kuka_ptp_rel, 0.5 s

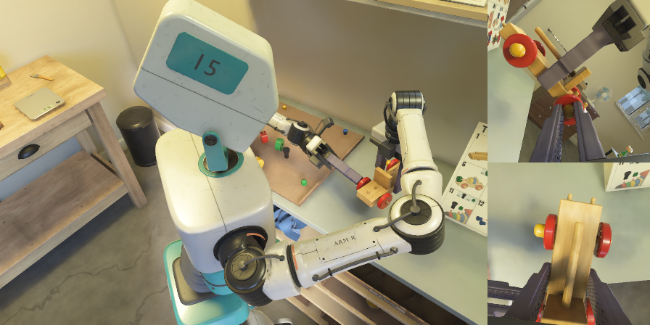R joints 106 15 -92 77 -75 96 47, 498 -51 202, 1 -1 -100, 26 -97 1, 52. L joints 59 57 -81 119 4 15 -58, 432 -10 199, 25 -97 0, -49 -13 86, 17. Torso joints 315. Base. Camera -5 -581 987, 15 69 -70, 94 -32 -12

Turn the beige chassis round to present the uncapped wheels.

R: GRIP(41.6)
L: PTP_REL {A1 0.64, A2 -3.86, A3 -0.32, A4 -1.13, A5 -0.48, A6 -2.74, A7 0.38}
L: GRIP(0.0)
